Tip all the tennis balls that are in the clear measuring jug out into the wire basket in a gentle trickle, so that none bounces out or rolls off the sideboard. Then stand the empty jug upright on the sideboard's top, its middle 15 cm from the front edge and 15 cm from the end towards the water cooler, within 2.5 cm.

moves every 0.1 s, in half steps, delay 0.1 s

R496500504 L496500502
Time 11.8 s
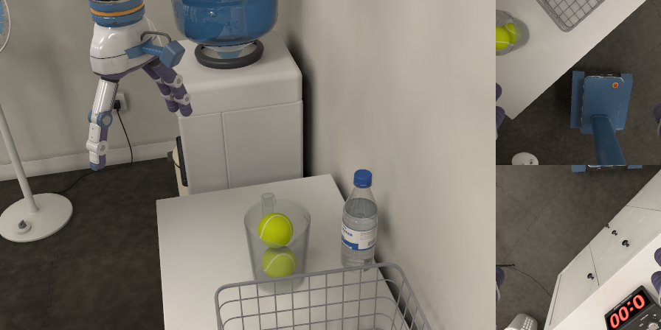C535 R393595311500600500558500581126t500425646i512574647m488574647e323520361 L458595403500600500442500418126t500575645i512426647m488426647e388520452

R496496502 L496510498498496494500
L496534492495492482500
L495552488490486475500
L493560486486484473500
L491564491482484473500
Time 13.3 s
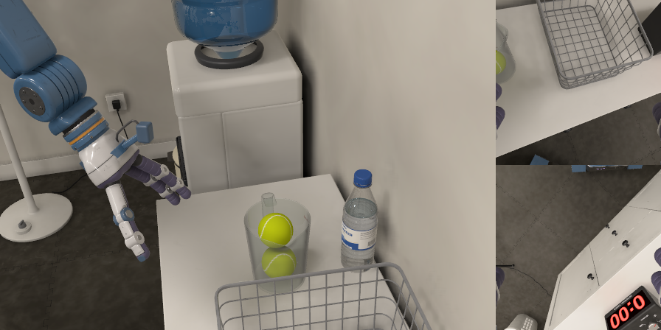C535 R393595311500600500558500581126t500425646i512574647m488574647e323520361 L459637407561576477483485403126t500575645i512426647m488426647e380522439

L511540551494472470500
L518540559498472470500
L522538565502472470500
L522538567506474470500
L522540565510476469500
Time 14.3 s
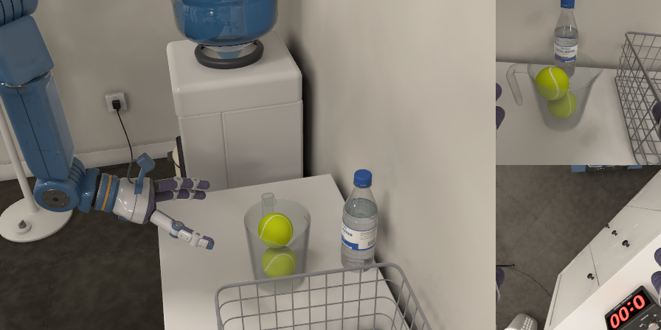C535 R393595311500600500558500581126t500425646i512574647m488574647e323520361 L471659435593535513515497401126t500575645i512426647m488426647e414558422

L514560527510494471500
L507542518507498478500
L500518508
hold
hold
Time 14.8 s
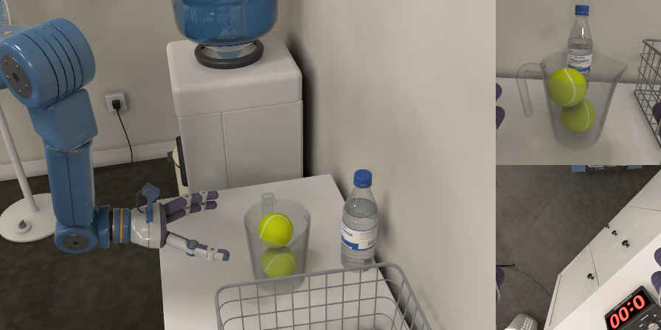C535 R393595311500600500558500581126t500425646i512574647m488574647e323520361 L473668439596520517517500401126t500575645i512426647m488426647e422576422

L496498502
hold
hold
L494498504
hold
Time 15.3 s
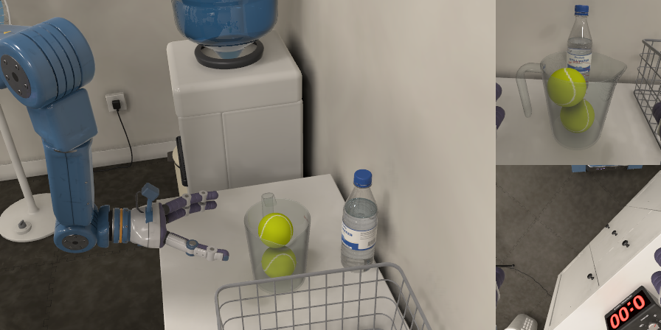C535 R393595311500600500558500581126t500425646i512574647m488574647e323520361 L473668439596521516517500401126t500575645i512426647m488426647e422576422

hold
hold
L498502502
L504516502
L512534501500498500500
L526552502498496500500
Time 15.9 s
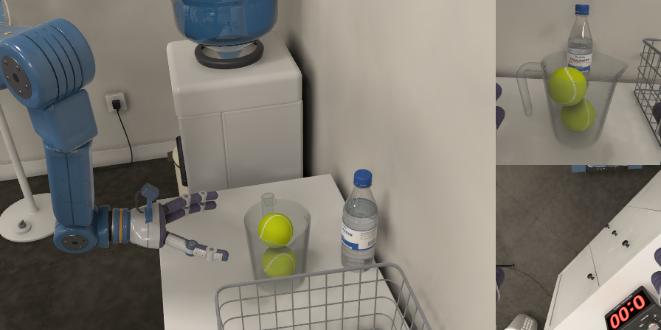C535 R393595311500600500558500581126t500425646i512574647m488574647e323520361 L474670439596521517517500401126t500575645i512426647m488426647e424579423

L538566504498496500500
L555562509500496500500
L567552512500496502500
L569534514
L559520516
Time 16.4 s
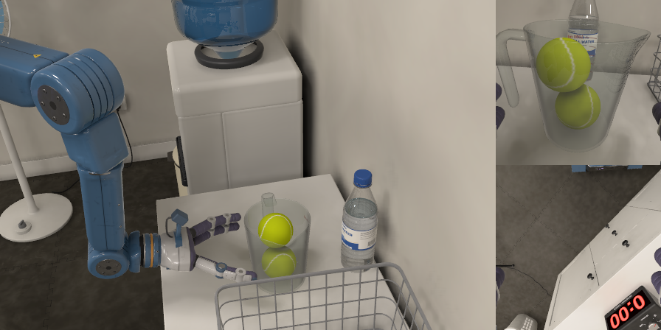C535 R393595311500600500558500581126t500425646i512574647m488574647e323520361 L488685440596521520521500402126t500575645i512426647m488426647e431592431

L551510515500500500500
L543504511
L535502510
L531502510
L516500507
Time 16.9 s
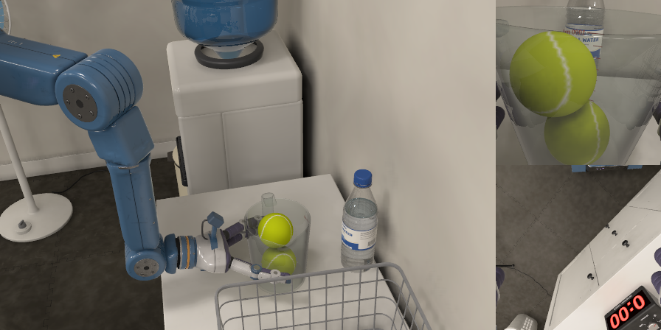C535 R393595311500600500558500581126t500425646i512574647m488574647e323520361 L500688443596521520521500402126t500575645i512426647m488426647e434594438

hold
hold
hold
hold
L498498504t500495500i500506500m500506500
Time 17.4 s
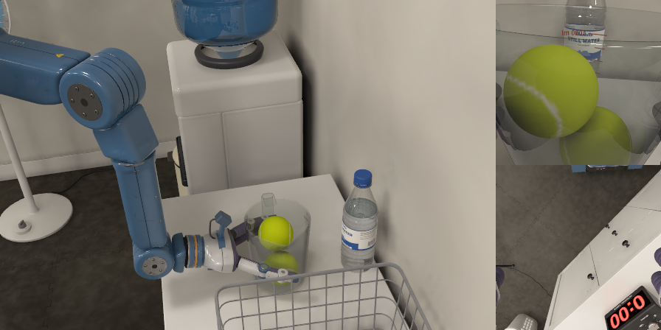C535 R393595311500600500558500581126t500425646i512574647m488574647e323520361 L502688443596521520521500402126t500575645i512426647m488426647e435594439

Lt500488500i500512500m500512500
Lt500488500i500512500m500512500
Lt500495500i500511499m500511499
Lt500504500i500502500m500502500
Lt500493503i500506502m500505502
